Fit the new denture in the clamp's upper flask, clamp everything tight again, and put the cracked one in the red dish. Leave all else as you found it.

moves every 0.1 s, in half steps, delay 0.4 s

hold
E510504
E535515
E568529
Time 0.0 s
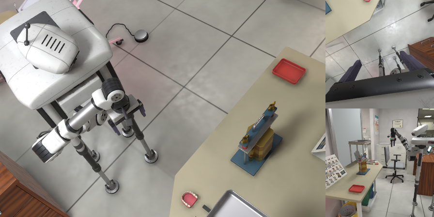C557 R415796423500600499420500440110e341783396

E596541
E606545
E595540
E565528
hold
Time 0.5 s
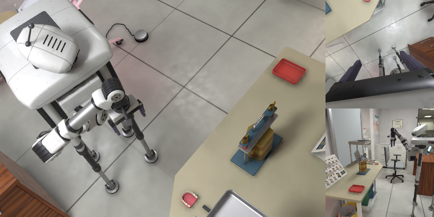C557 R415796423500600499420500440110e341783396

hold
hold
hold
hold
hold
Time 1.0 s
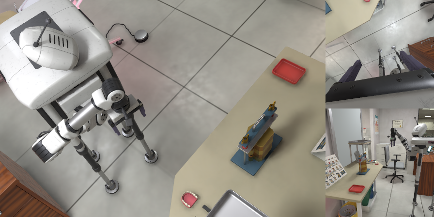C557 R415796423500600499420500440110e341783396

hold
R500496500
R500486500e500486500
R500472500e500470500
R500460500e500458500
R500452500e502456500
R500448500e503454503
R500452500e502456500
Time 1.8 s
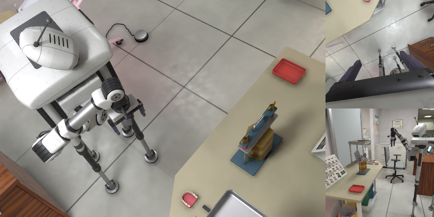C557 R415794423500600499420500440110e341780397

R500454500e500456500
R500456500e500456500
R500458500e500456500
R500458500e500456500
R500458500e500456500
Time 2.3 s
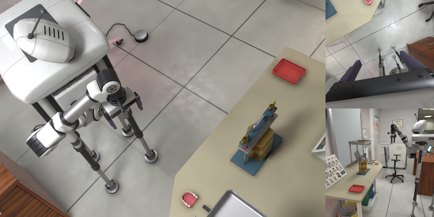C557 R415782423500600499420500440110e341768397

R500458500e500456500
R500456500e500456500
R500456500e500456500
R500456500e500456500
R500458500e500456500
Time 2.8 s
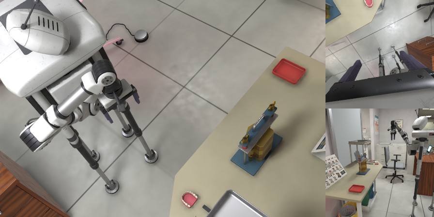C557 R415770423500600499420500440110e341756397

R500458500e500458500
R500466500e498462498
R500476500e497468497
hold
hold
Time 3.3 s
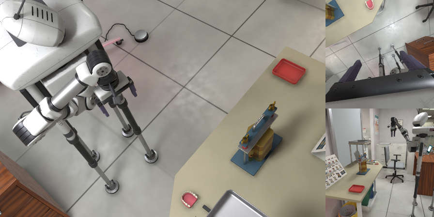C557 R415759423500600499420500440110e341745397

hold
hold
hold
hold
R500498500 B501503500
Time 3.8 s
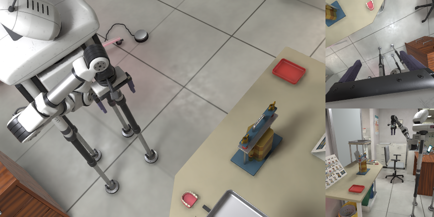C557 R415755422500600499420500440110e340741396

B502507501
B503513503
B504520504
B505526504
B506530505
B507533506
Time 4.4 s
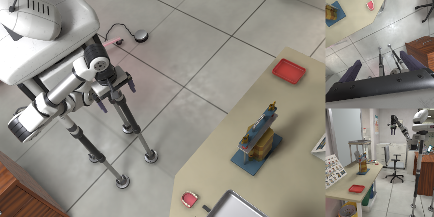C557 R417755423500600499420500440110e343741398

B508537507
B508540507
B508542508
B509543508
B509544508
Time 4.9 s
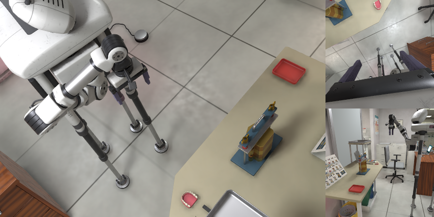C557 R432754432500600499421500439110e361741405

B509543507
B509542507
B508539507
B507536507
B506532506
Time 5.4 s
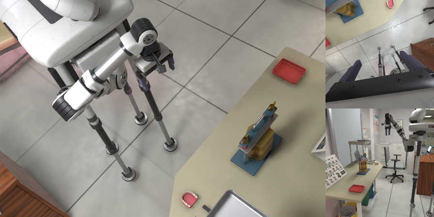C557 R455755445500600499423500437110e384741416

B506528505
B505523504
B504518503
B503512502
hold
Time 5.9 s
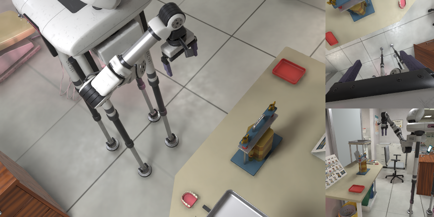C557 R474755457500600499424500435110e403741426

hold
hold
hold
hold
hold
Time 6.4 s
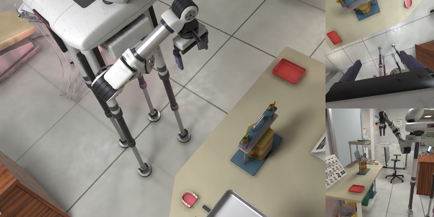C557 R481755461500600499425499434110e409741428

hold
E497500
E479500
E448500
E413500
E383500
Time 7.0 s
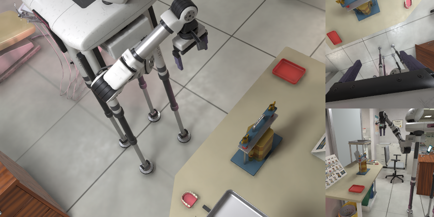C557 R481754460500600499425500434110e409741428

E366500
E364500
E377500
E404500
E441500
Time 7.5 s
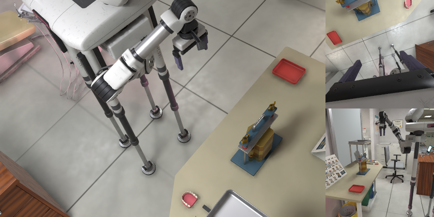C557 R481754460500600499425500434110e409741428

hold
hold
hold
hold
hold
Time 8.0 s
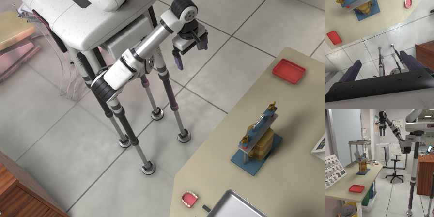C557 R481754460500600499425500434110e409741428

hold
R506504498500508500460e503502498
R514510495500516500460e511504495
R532522489500526500460e522504493
R553534484500534500500e531504492
R569546479500540500460e541504492
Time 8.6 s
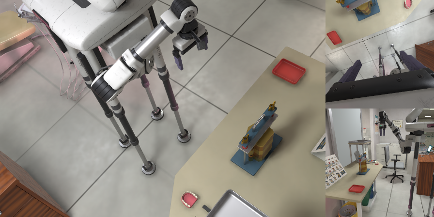C557 R481755460500600499423500436110e409741428

R577552476500540500467e547506493
R580554474499540498500e558520485
R580552474499540498500e566532479
R580554474499540498500e573542474
R580554474500540500500e565534484
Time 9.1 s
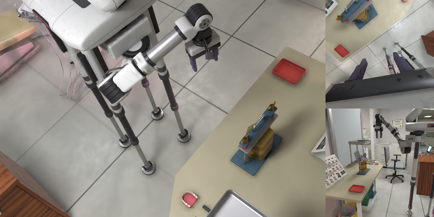C557 R495764456499600500408499461060e418742426

R580554474500540500500
R580554474499540498500
R580552474499538498500e559524499
R580554474499538498500e568540495
R583556474499540498500
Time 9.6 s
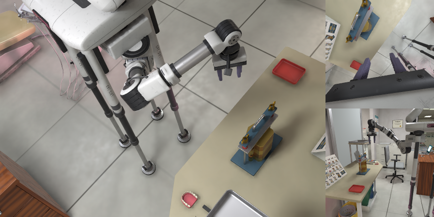C557 R516778449499600500400499497056e436750423

R581554475499540498500
R574548476499540498500
R568544478499540498500
R551534482499540498500
R535522490499538498500
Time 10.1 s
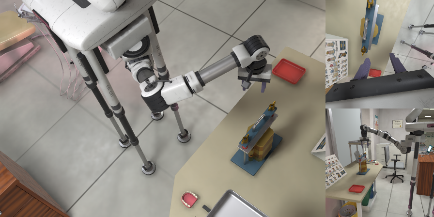C557 R537792443499600500405499532056e452756424

R518512494499530498500
R509506496499522498500
R506502498
hold
R500500500
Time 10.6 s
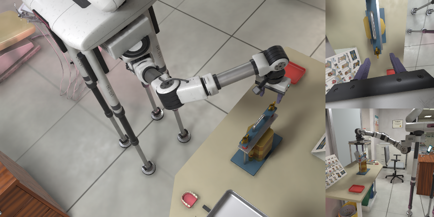C557 R549799439499600500421499562056e462759427

hold
hold
hold
R500502500
R500508497
R505530489
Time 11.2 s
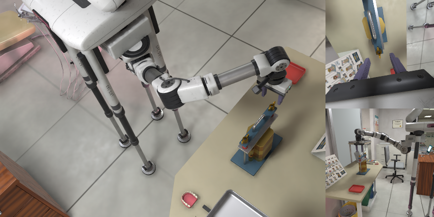C557 R550800439500600500424500565056e462759427

R510552483
R510560483
R507552485
R496530478
R494510468
R504500462
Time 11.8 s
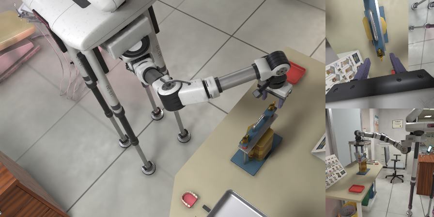C557 R551807436500600500424500565056e462764425

R521500465
R532500476
R538500487
R543500511
R544500532
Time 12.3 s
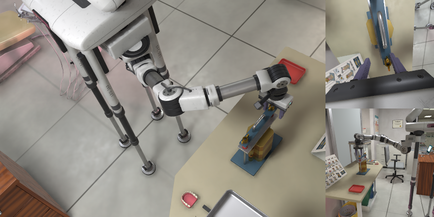C557 R552812429500600500424500565057e463767424

R534500542
R519500543
R495498541
R477498537
R466498525
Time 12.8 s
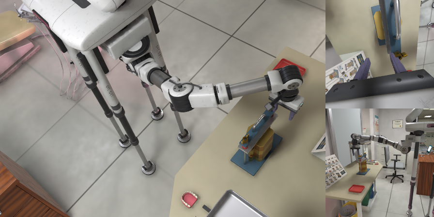C557 R561812431500600500424500565056e473768430

R464498512
R458498486
R455498466
R467500455
R484500455
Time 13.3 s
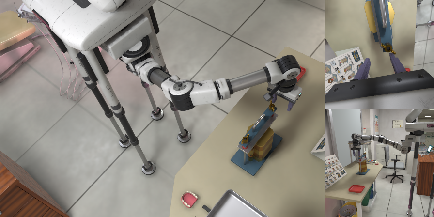C557 R558812439500600499424501565055e468766427

R506500461
R524500465
R535500477500500500500
R538500492
R542500516
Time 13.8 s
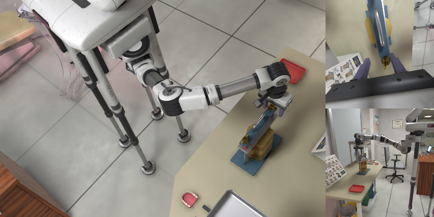C557 R551812431500600500424500565056e462766424

R542500536
R532500544
R516500543
R492500540
R474498536
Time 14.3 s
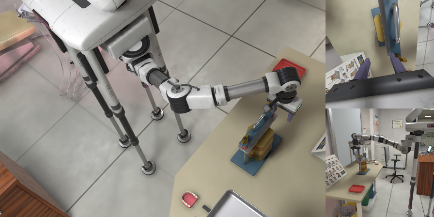C557 R560812429499600500424499565056e472768429

R465498523
R463498507
R458500484
R457500462
R469500454
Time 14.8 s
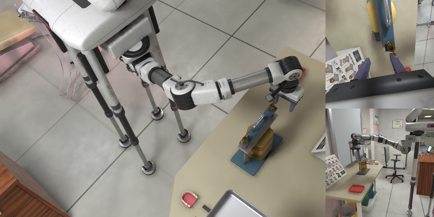C557 R560812439500600500424500565055e469766428

R485500456
R510500463
R527500465
R536500478
R538500494
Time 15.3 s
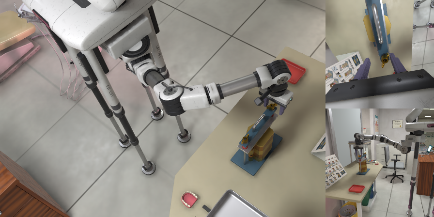C557 R551812432500600500424500565056e461766423

R541500519
R541500539
R529500546
R512500543
R488498538
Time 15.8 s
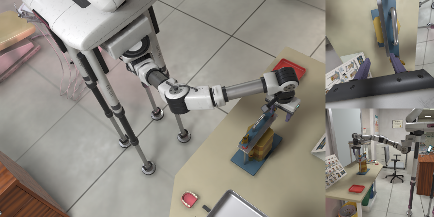C557 R558812427500600501424499565056e470768428

R472498533
R464498519
R462498506
R459498481
R459500461
